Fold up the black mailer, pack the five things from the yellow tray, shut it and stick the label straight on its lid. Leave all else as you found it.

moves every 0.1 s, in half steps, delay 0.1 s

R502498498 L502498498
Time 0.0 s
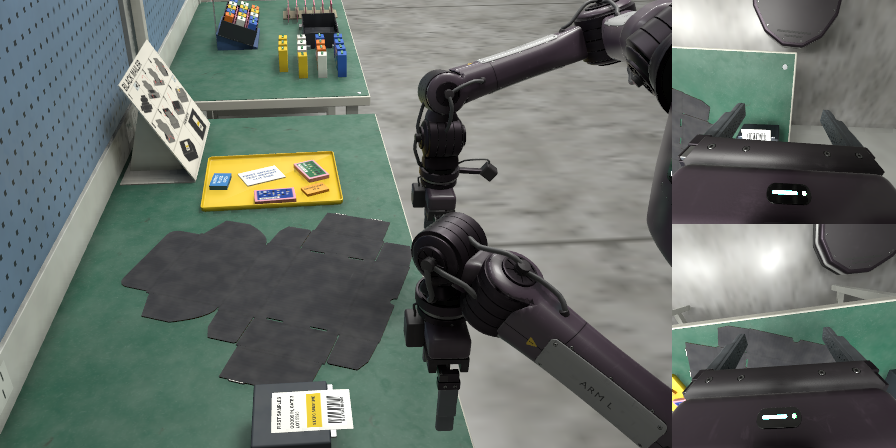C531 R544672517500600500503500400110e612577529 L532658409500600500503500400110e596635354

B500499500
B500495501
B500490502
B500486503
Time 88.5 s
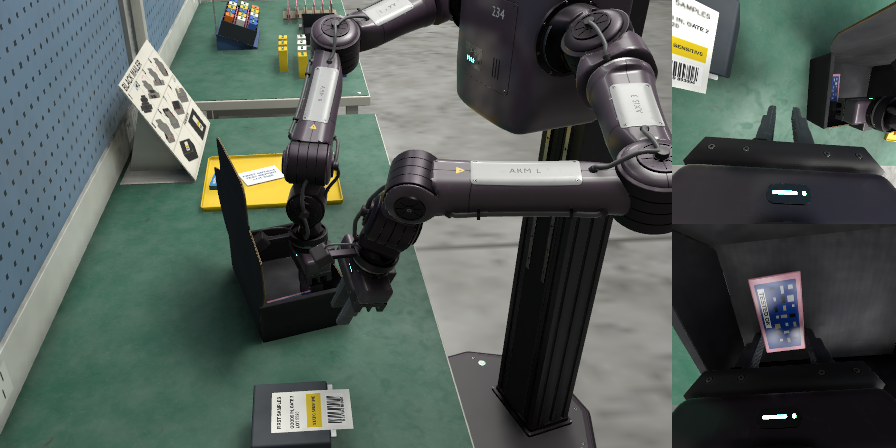C531 R486699508500600500465500594063e500593572 L500668461466591524475467591022e596595432

hold
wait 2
R502498504
R502498506
hold
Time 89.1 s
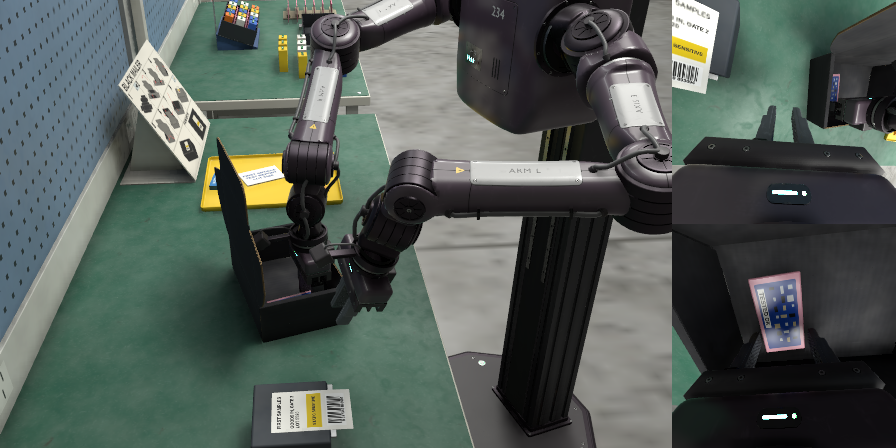C531 R486699508500600500465500594067e499593572 L500668461466591524475467591022e596595432

hold
R502498504
hold
R502494504
R502478504
R500460504
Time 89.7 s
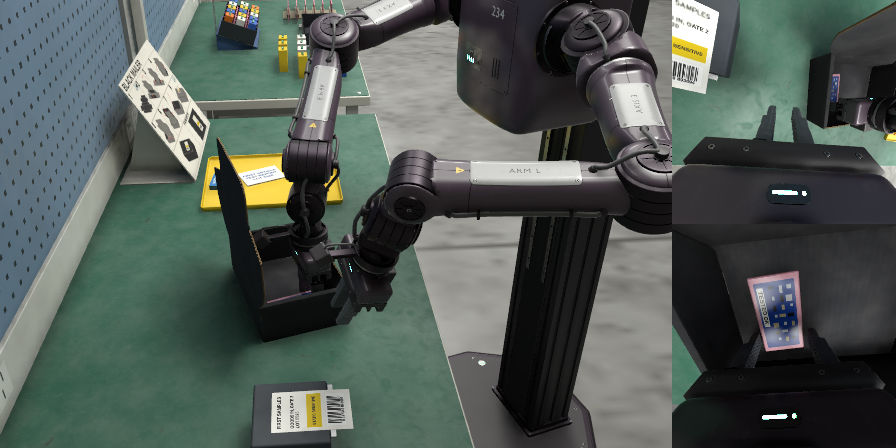C531 R486698509500600500465500594067e499593573 L500668461466591524475467591022e596595432

R502442504
R502428502
R502422502
R503426510500504500509
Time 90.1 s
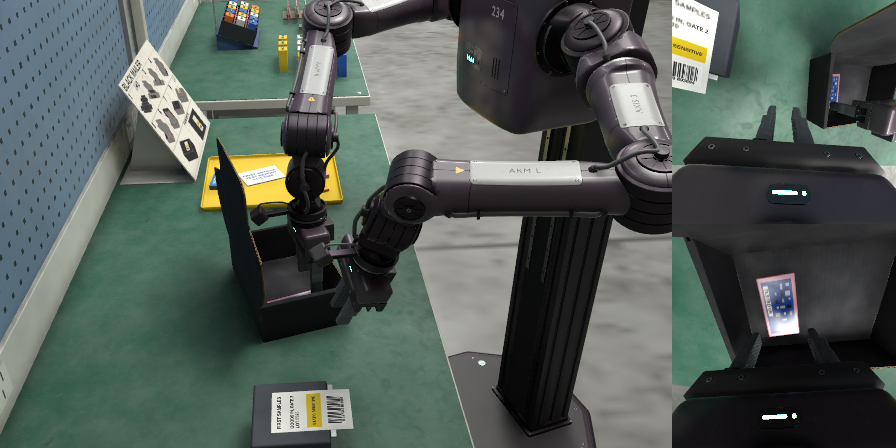C531 R486684509500600500465500594067e496586576 L500668462466591524475467591022e596595432

R503444548500524498500e477458547
R504464590498542496500e464462586
R505480617498546494500e465484612
R506492627498542494500e476502623
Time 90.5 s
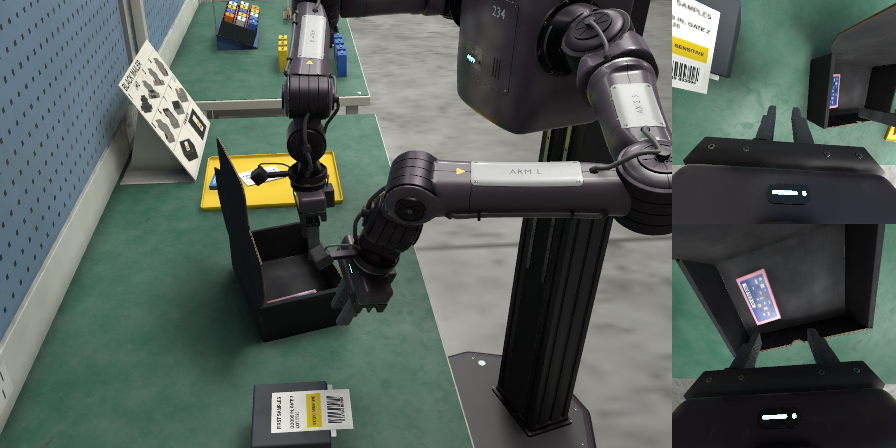C531 R487673522501600499486502599074e490577588 L500668461466591524475467591022e596595432

R506496631498540494500e488504629
R504498629498536494500e500502628
R502500626500534494500e514504623
R502500628502534496500e524500620 Le494502502
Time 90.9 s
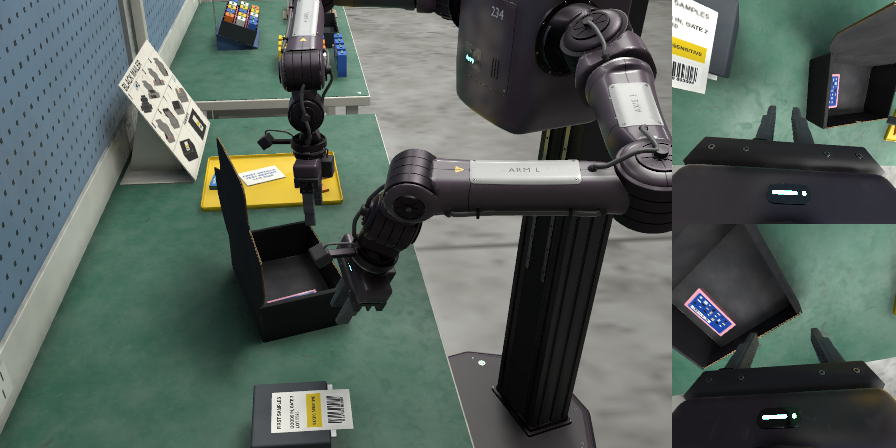C531 R487673550505600496516503599076e488577618 L500668462466591524475467591022e596595432

R500502630502534496500e535498616
R498500628500532496500e547500615
R496500628502532498500e557500608
R496502630504532498500e564500598
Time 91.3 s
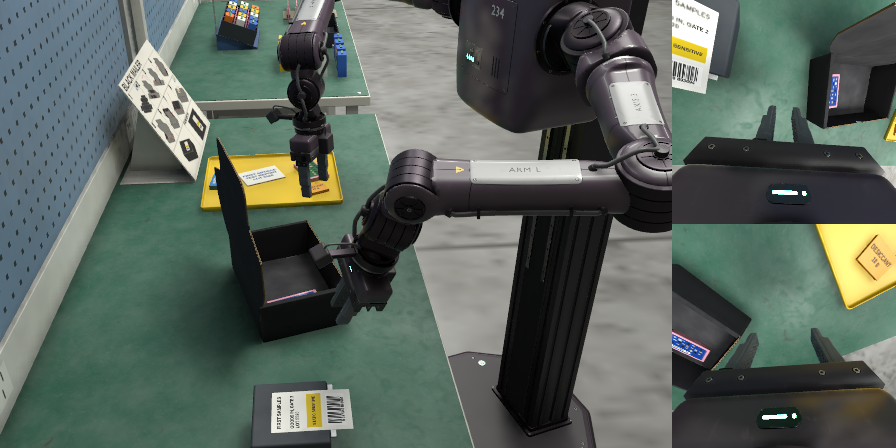C531 R487673579506600495541502591076e496577646 L500668462466591524475467591022e596595432

R494502628502530498500e572502591
R492500626504532500500
R492502626504532502500
R490502628504532502500
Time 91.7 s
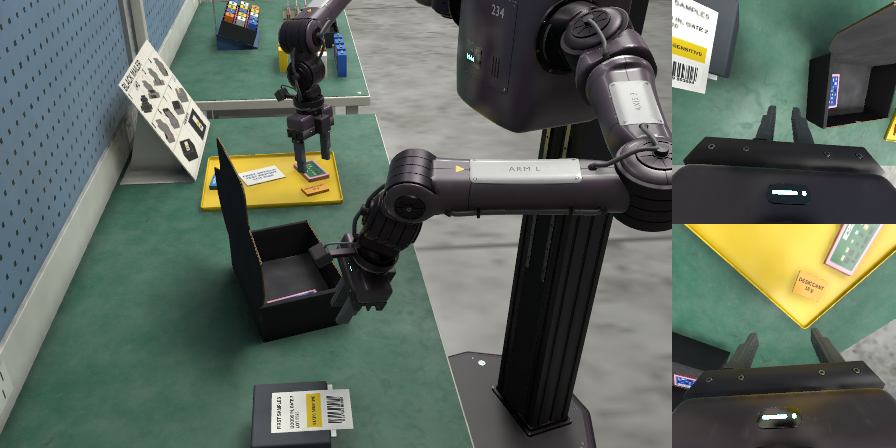C531 R485673607505600496562500578076e514577667 L500668462466591524475467591022e596595432

R488504627506532502500
R486508625506534504500
R484520619506540504500
R485530607506542504500
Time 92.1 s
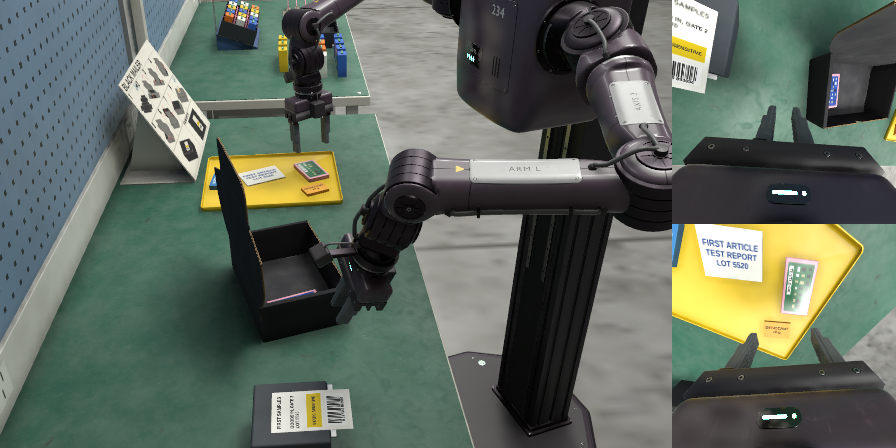C531 R482675636502600498581499559076e532578679 L500668462466591524475467591022e596595432

R492520564504526504500
R499506520
hold
hold
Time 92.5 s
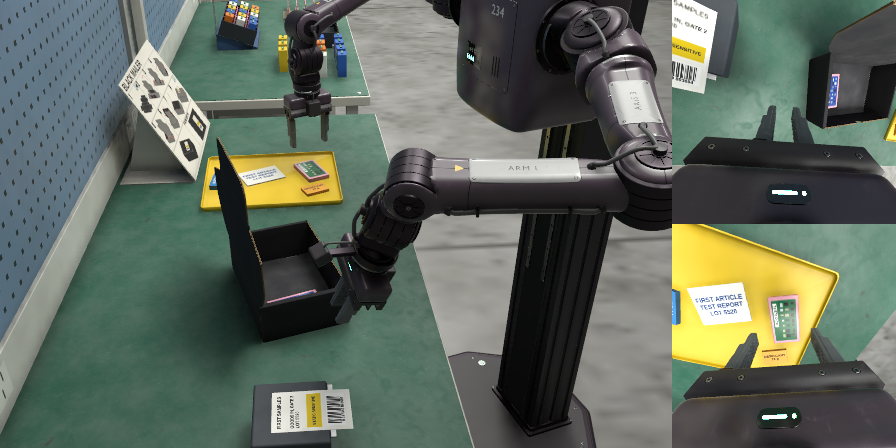C531 R480679647500600500589500545076e538578681 L500668462467591524475467591022e596595432

hold
hold
R502498498
R502498496
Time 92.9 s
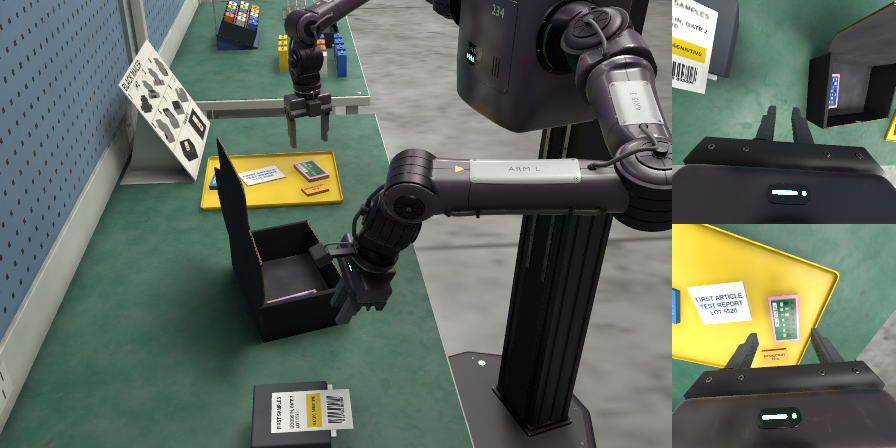C531 R480679647500600500589500545076e538578681 L500668462466591524475467591022e596595432

R502498496
hold
hold
R502522500
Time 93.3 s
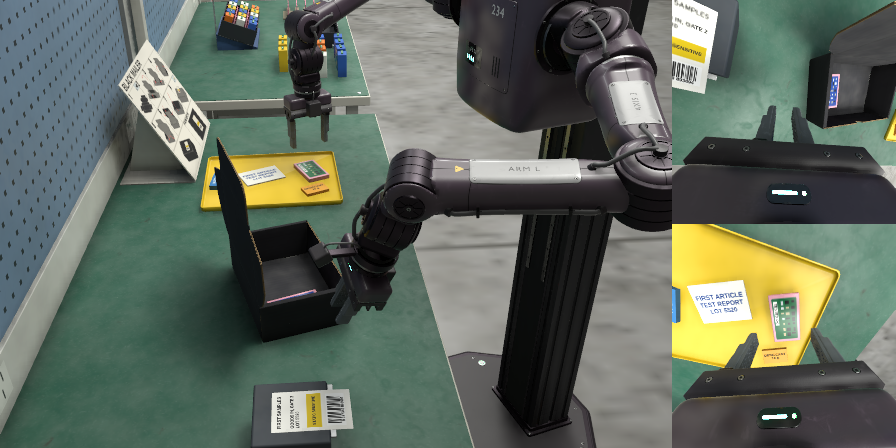C531 R480679647500600500589500546076e538578681 L500668462466591524475467591022e596595432

R504548500
R504556502
R504552502
R504550500
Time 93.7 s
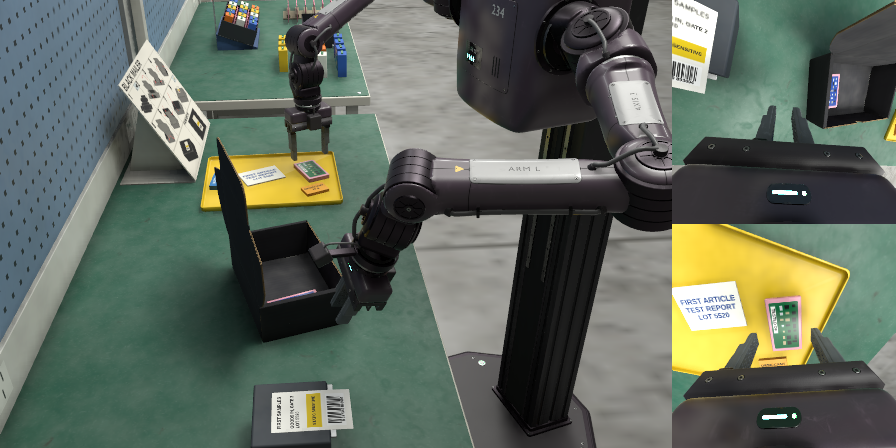C531 R481689647500600500589500546076e534579680 L500668462467591524475467591022e596595432

R502546500
R502532500
R502518500
R504508500
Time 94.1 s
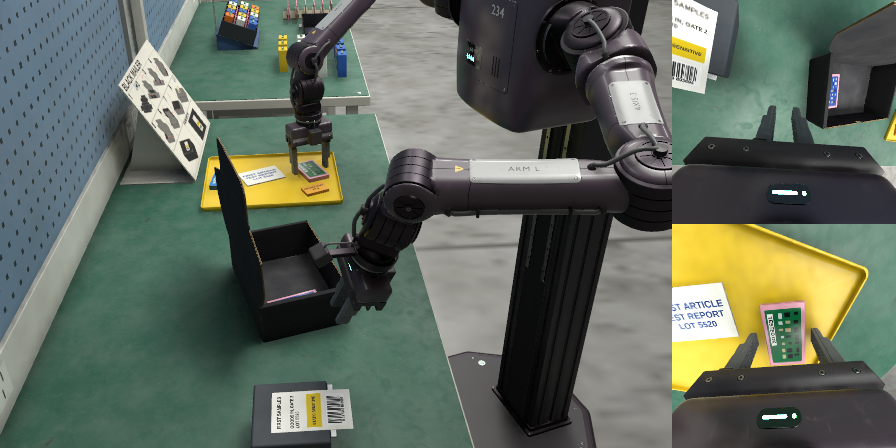C531 R481698647500600500589500546076e529580677 L500668462466591524475467591022e596595432

hold
hold
R502498500500500500471
hold
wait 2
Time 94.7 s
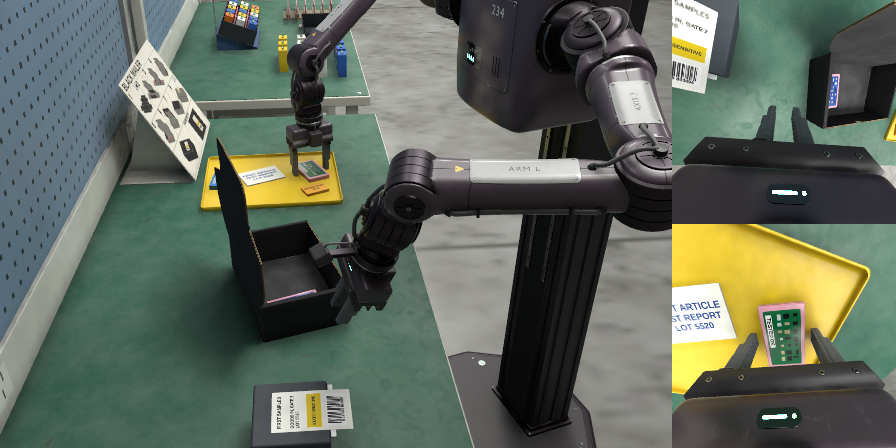C531 R481699647500600500589500546076e529581677 L500668462466591524475467591022e596595432

hold
hold
hold
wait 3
R502480498
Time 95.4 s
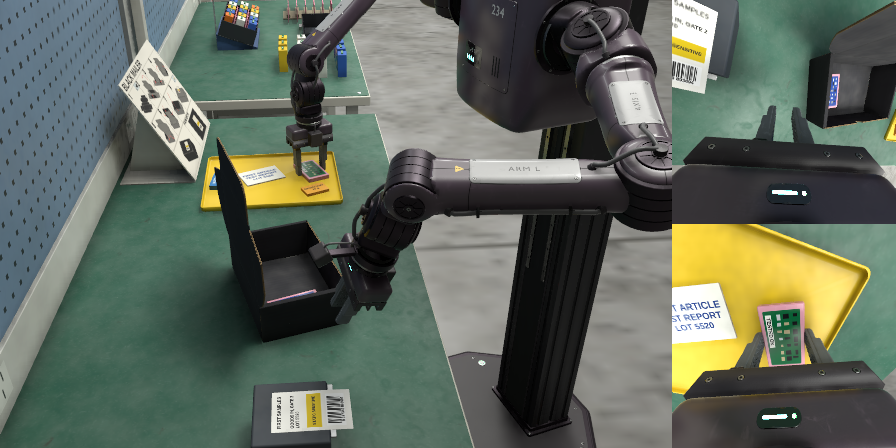C531 R481699647500600500589500546057e529581677 L500668462466591524475467591022e596595432

R501462492
R494450464498502500500
R488444429498504500500
R486452407498504498500
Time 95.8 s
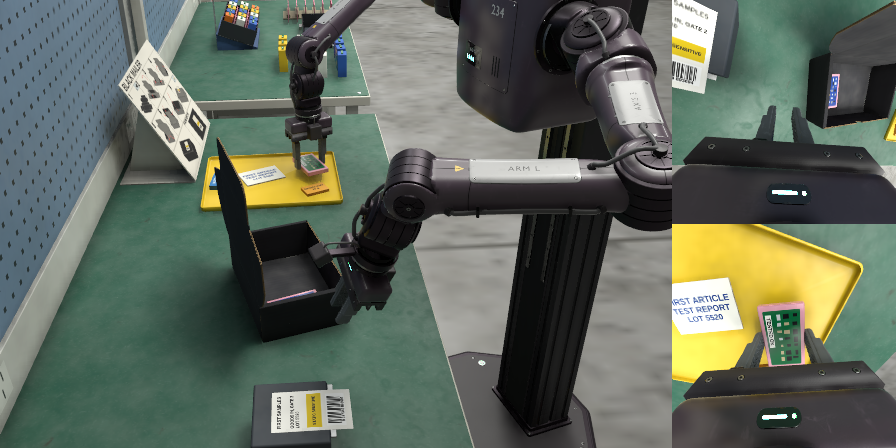C531 R480692643500600499589501545057e531580678 L500668462466591524475467591022e596595432

R485464397e438498466
R485472395498502498500e430492459
R487474393498502500500e433496452
R489476395498502500500e433500446
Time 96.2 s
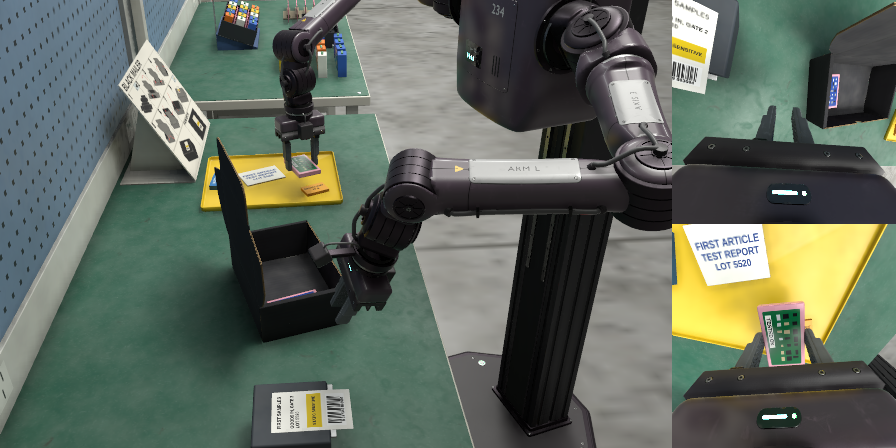C531 R476684621501600498590500543057e519579671 L500668462467591524475467591022e596595432

R491478395498502500500e434500438
R489480393498502500500e434496432
R491482391498502500500
R491480393498502500500
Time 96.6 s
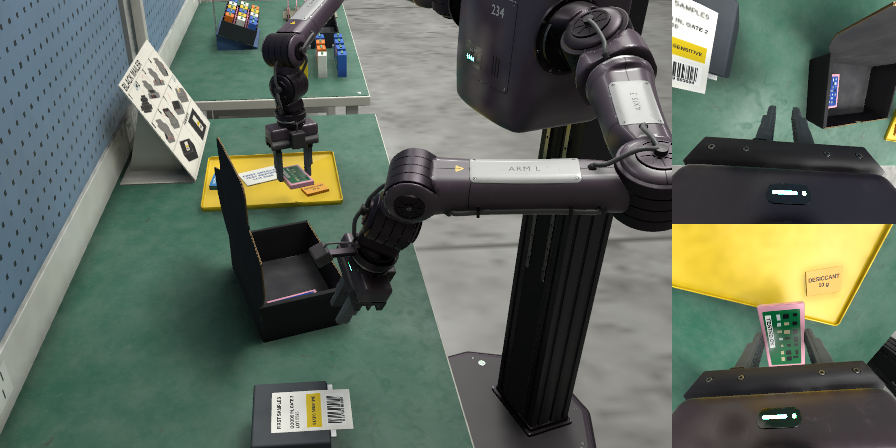C531 R473679598501600497591500541057e505578659 L500668462466591524475467591022e596595432

R493482393498504500500
R495484393500504500500
R497484394
R497486394500502500500
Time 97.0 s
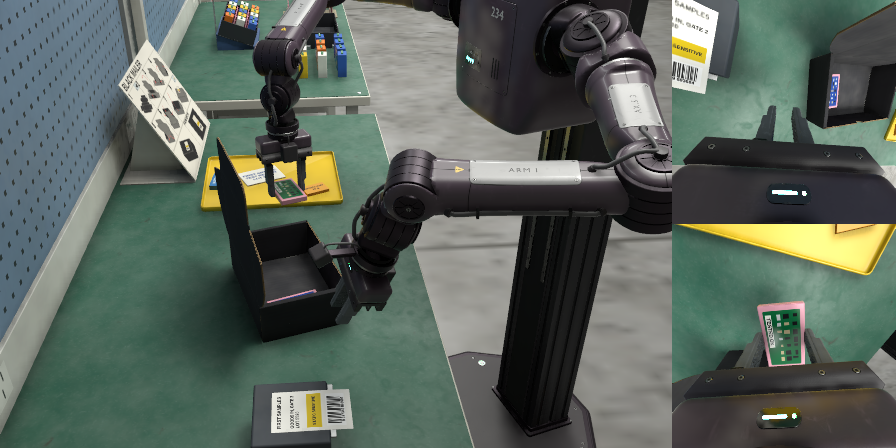C531 R471675573501600496592500539057e494579640 L500668462466591524475467591022e596596432

R499488396502504502500e473498394
R501490396502504502500e479486388
R503496394502504502500e489488383
R506514402e497504388
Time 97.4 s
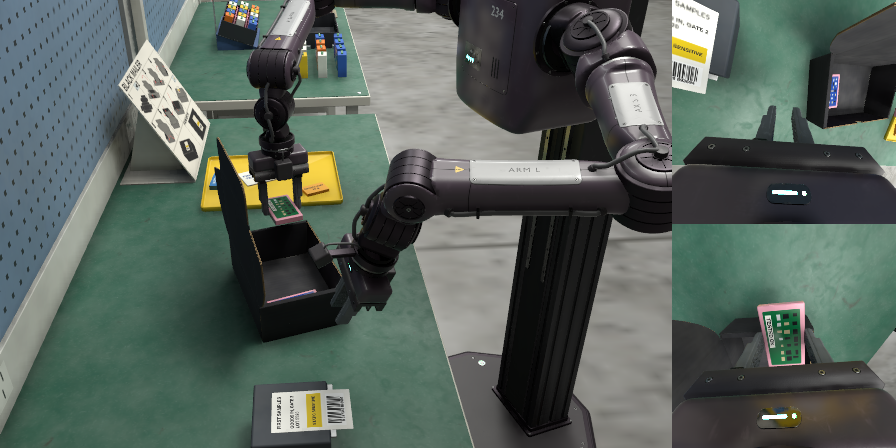C531 R470673549501600498593500537057e488578617 L500668462466591524475467591022e596595432

R507532418502502502500
R505552454
R503564488
R502568504
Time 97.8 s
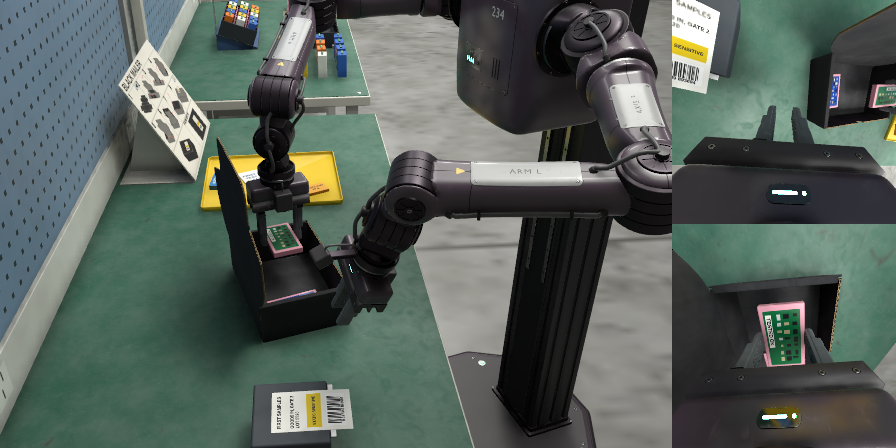C531 R471680531500600500594500535057e488581597 L500668461466591524475467591022e596595432

R500566506
R502554504
R502538502
R502522502
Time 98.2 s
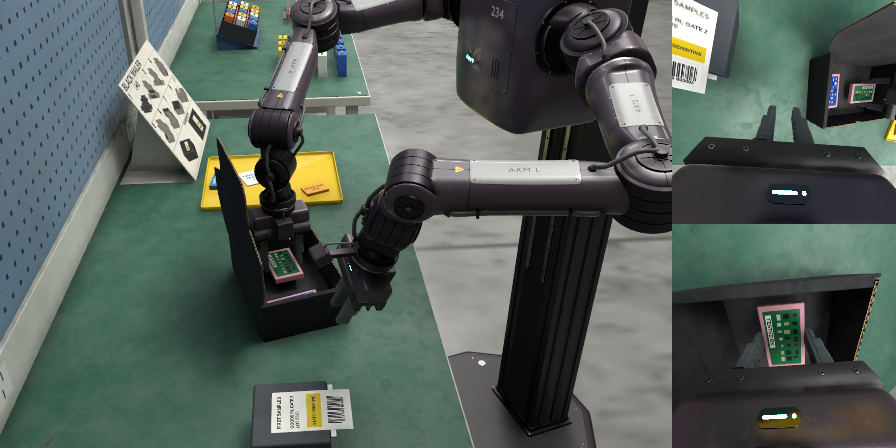C531 R471695531500600499594500535057e490590594 L500668462466591524475467591022e596595432

R502514502500502500510
hold
R502500504500500500500
hold
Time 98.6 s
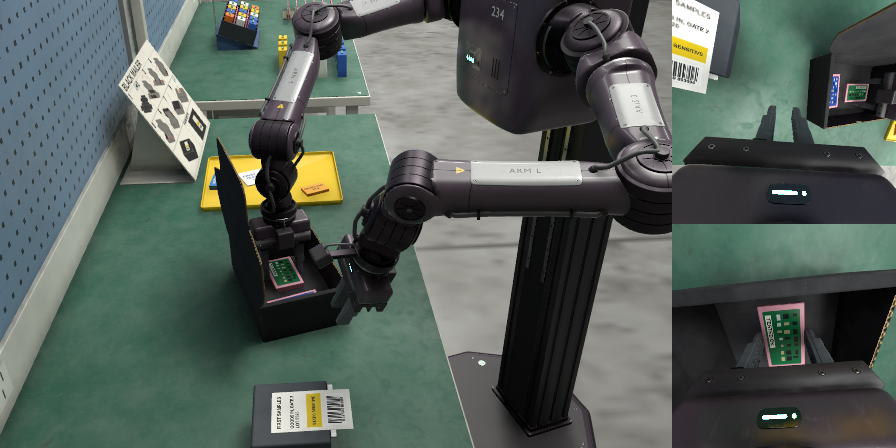C531 R471699531500600500594500534057e491592593 L500668461466591524475467591022e596595432

hold
R500498502
hold
hold
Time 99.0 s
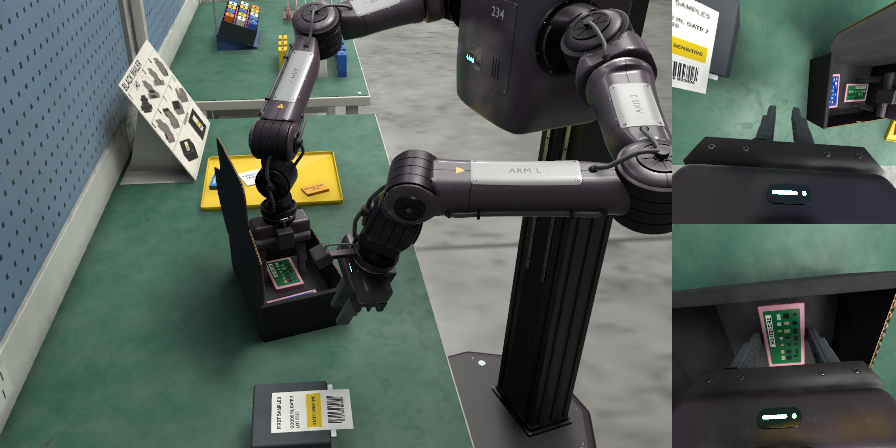C531 R471699531500600500594500534067e491592593 L500668461466591524475467591022e596595432

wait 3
R502500506
hold
R502498504
hold
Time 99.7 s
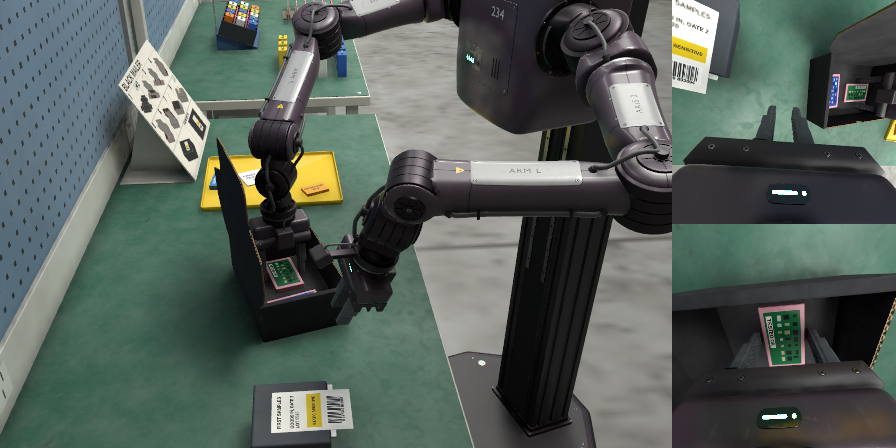C531 R471699531500600500594500534067e491592593 L500668461466591524475467591022e596595432

hold
R502480502
R502458502
R502438504e492464507
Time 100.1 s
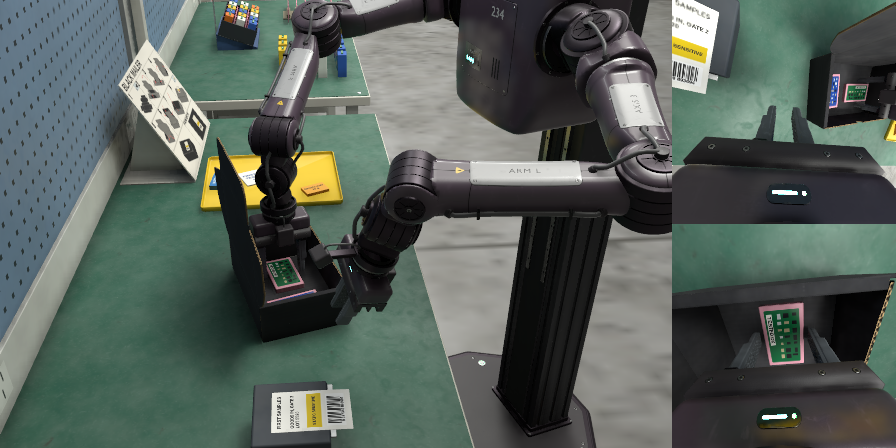C531 R471696531500600500594500535067e490591594 L500668461466591524475467591022e596595432

R502428504e492456505
R502422502
R501426510500500500488
R495442552496502502500
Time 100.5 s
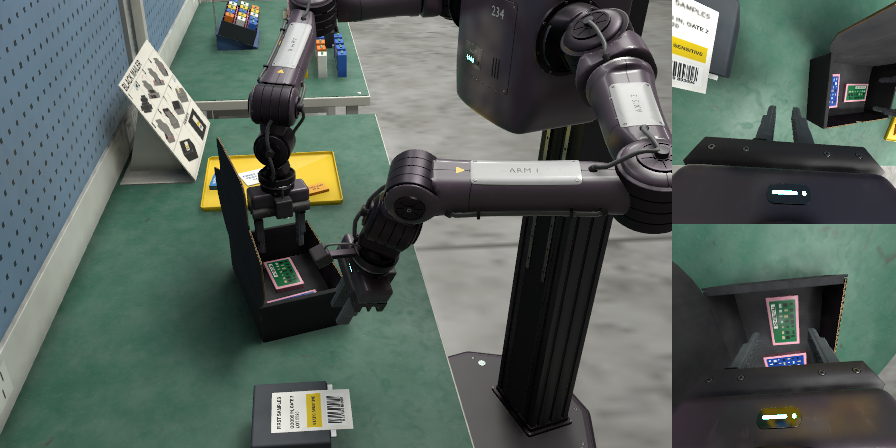C531 R471680532500600499594500535067e488582597 L500668461466591524475467591022e596595432

R488462595492502503500
R474482619490502503500
R466496624492502501500e513488615
R458502622496504500500
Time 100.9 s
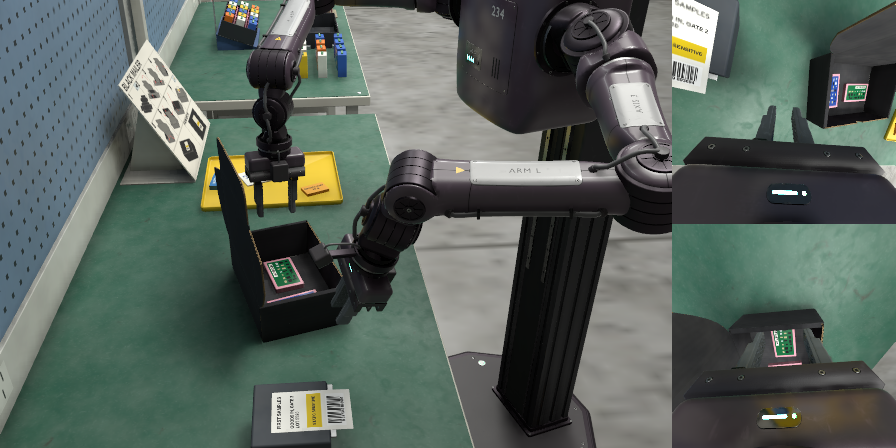C531 R467673552497600494594505533055e488577620 L500668462466591524475467591022e596595432

R452502617498506500500
R448504617500508498500
R444502617500510498500
R442502617502514500500
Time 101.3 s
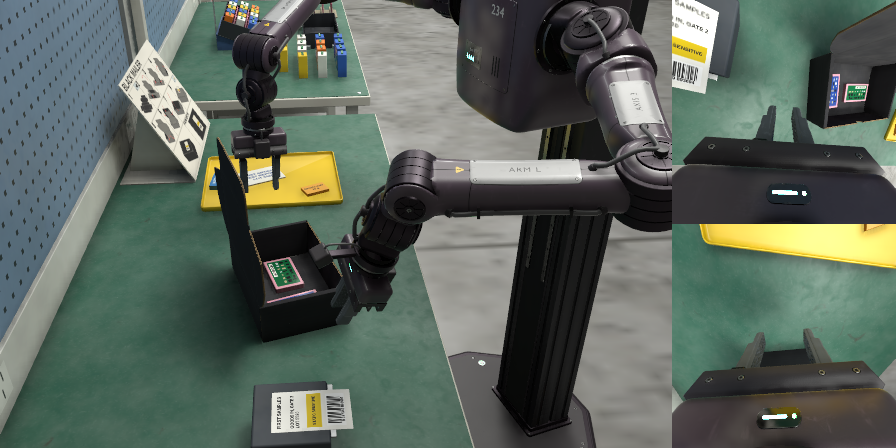C531 R455674579498600492596504528055e493576640 L500668462466591524474467591022e596595432

R440504616504516498500e514496527 Le494502500
R437504614504518498500e505496514
R433502610504518498500e498498502
R435504610504518498500
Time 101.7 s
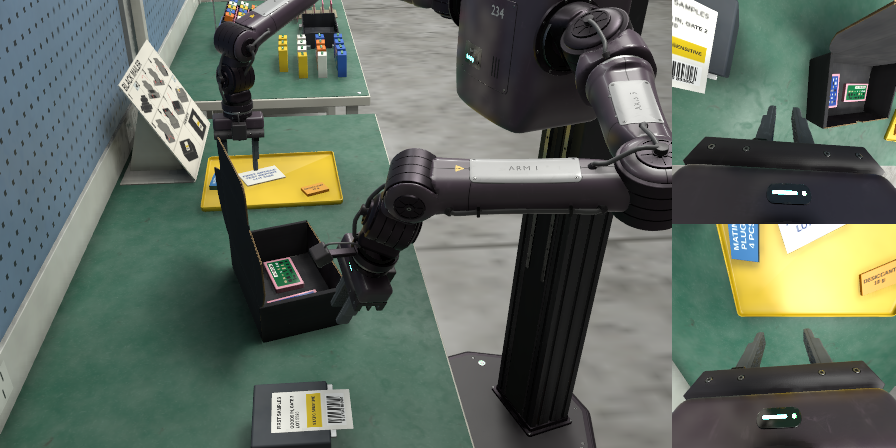C531 R441675604498600495599503516055e498575648 L500668462466591524475467591022e596595432

R433506608506520498500
R438512598506520498500
R444520587506518498500
R460516560504512500500
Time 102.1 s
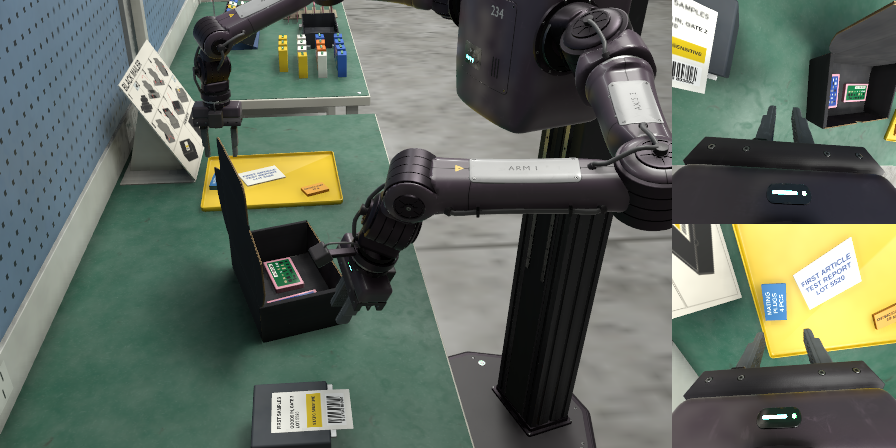C531 R427677628500600498600500501055e495578644 L500668462466591524475467591022e596595432

R484504523
hold
hold
hold
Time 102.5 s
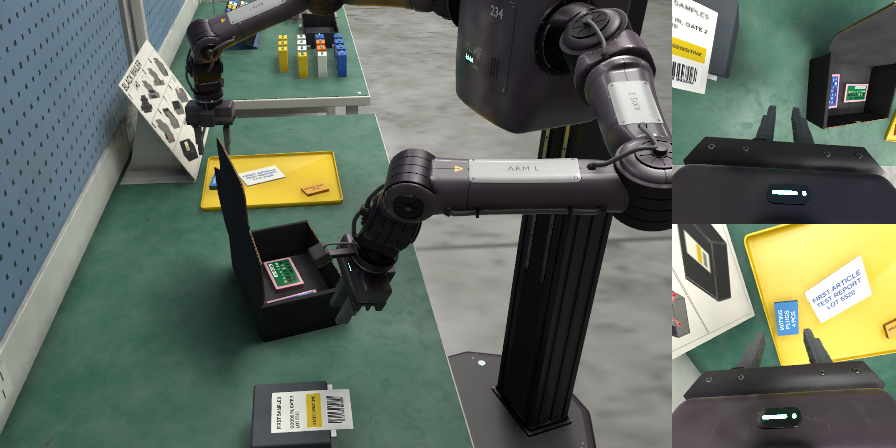C531 R423679633500600499600500497055e493581638 L500668462466591524475467591022e596595432

hold
R502500498
R504500496
hold
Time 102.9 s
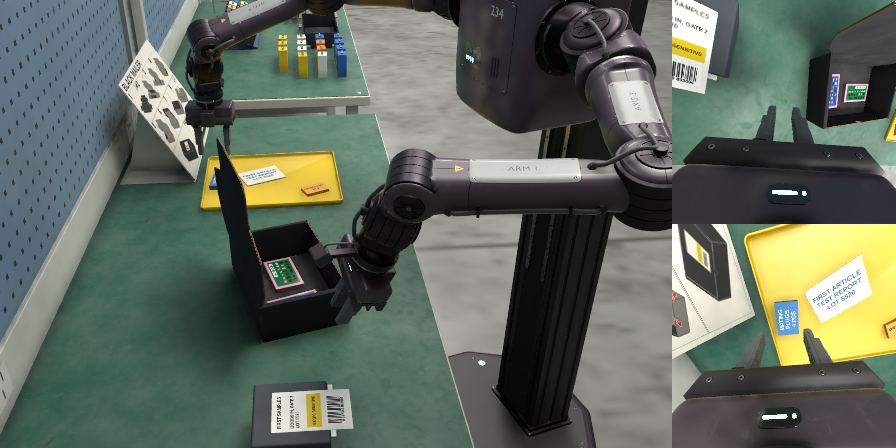C531 R423679633500600500600500497055e493581638 L500668462467591524475467591022e596595432

hold
hold
R504502500
R508524506e491512483
R511546515500498498500e495524482 Le494504504
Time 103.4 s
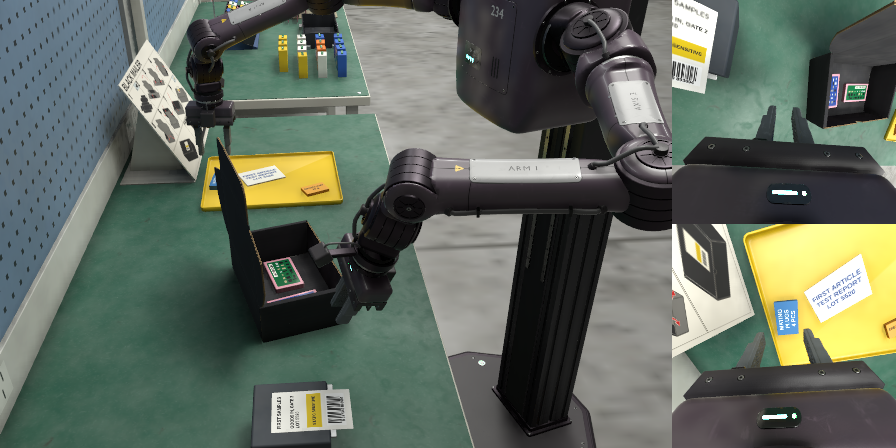C531 R423679633500600500600500497055e493581638 L500668462466591524475467591022e596595432

R513554519
R511552519502498500500
R507540512
R506532502
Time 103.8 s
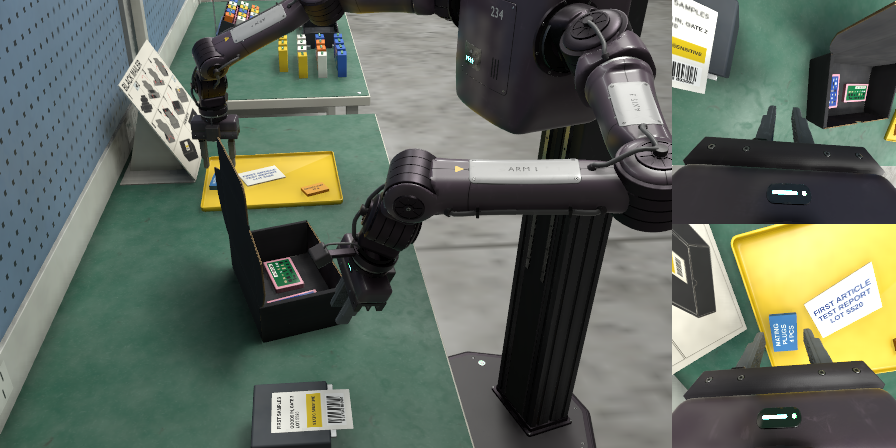C531 R424691636501600500600499499055e492587636 L500668462466591524475467591022e596595432

R504524498
R504520500
R504514500
R504508500
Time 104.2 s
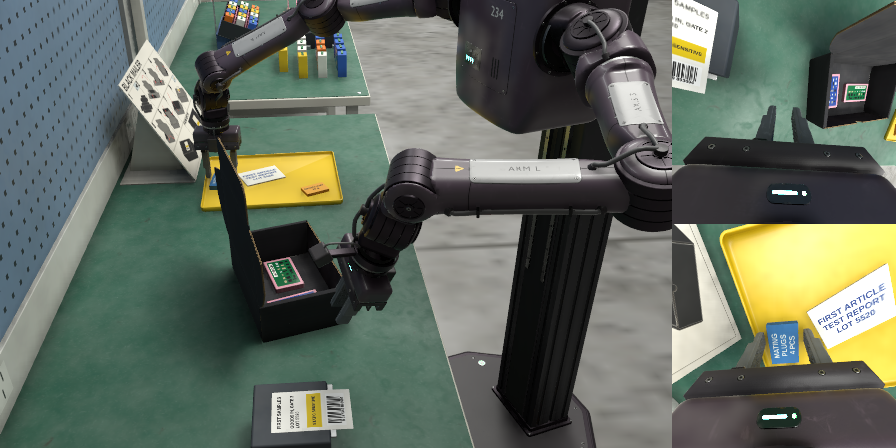C531 R425698637501600500600499499055e492592632 L500668462466591524475467591022e596595432

R506504500
hold
hold
R504496498500500500479
hold
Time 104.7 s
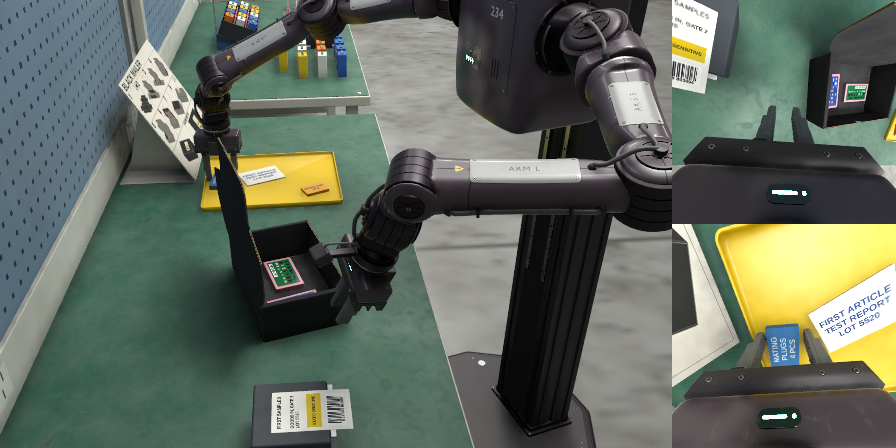C531 R425699637501600500600499499055e492593632 L500668462466591524475467591022e596595432

R504498500
hold
hold
hold
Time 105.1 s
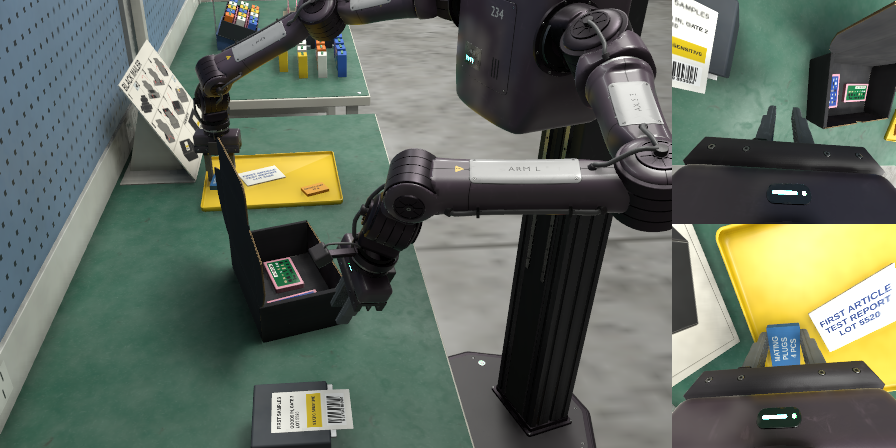C531 R425699637501600500600499499044e492594631 L500668462466591524475467591022e596595432

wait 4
R508498503
hold
hold
hold
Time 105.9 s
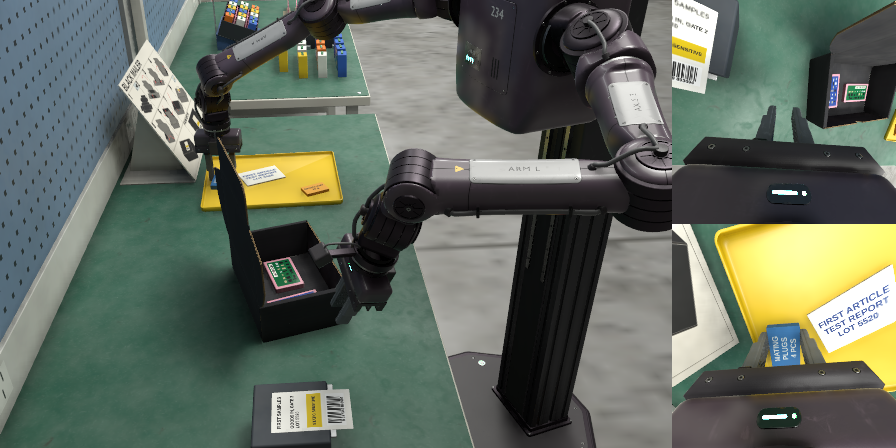C531 R425699637501600500600499499044e492593632 L500668462466591524475467591022e596595432

R504480498
R508462495
R528450470498498500500
R548446441496494498500
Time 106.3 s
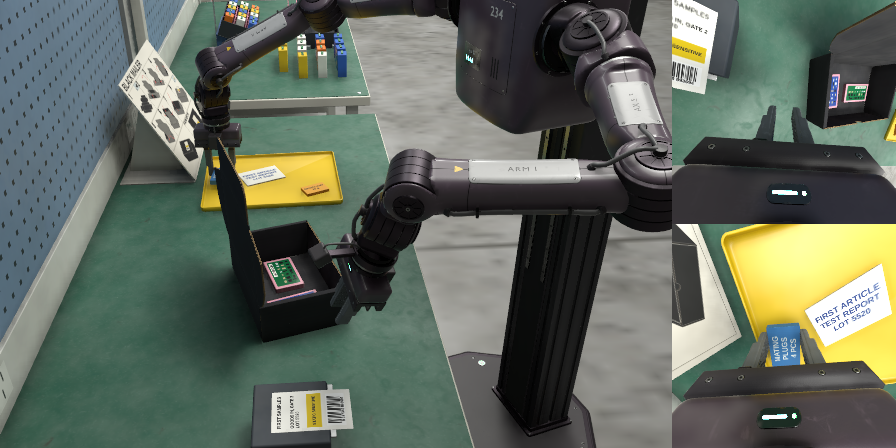C531 R426694636501600500600499499044e493590635 L500668462467591524475467591022e596595432

R555452423496492498500
R558464413494494498500
R558472408494496498500
R556476407496494498500
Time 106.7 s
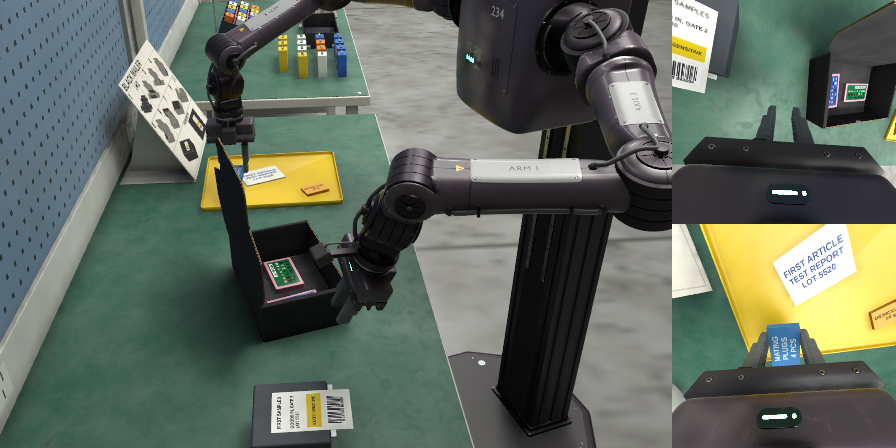C531 R438685618501600497600499504044e497581647 L500668462466591524475467591022e596595432

R554480407496494498500
R552482407496496498500
R552482405498494498500e484494471
R550482405498494498500e480492463
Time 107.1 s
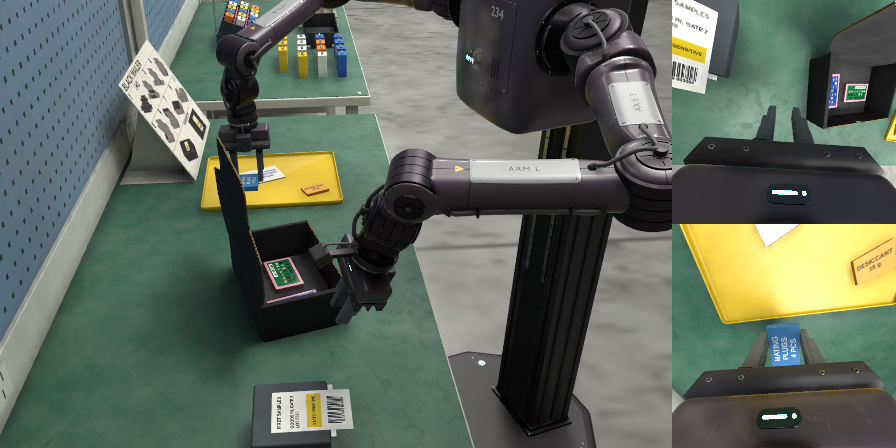C531 R449680597503600495600498508044e497580647 L500668462466591524475467591022e596595432

R548484405498494500500e479496459
R546486403498494500500
R544486403498494500500
R544486405500492500500
